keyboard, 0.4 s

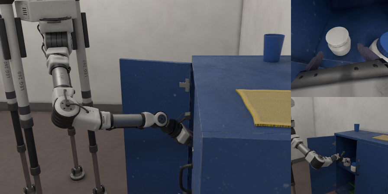R 216 615 1069, 81 57 13, 16 0 -99, 109. Camera 1171, -1 35 94, 100 3 0

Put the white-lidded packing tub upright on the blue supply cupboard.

> d44 f31 w6
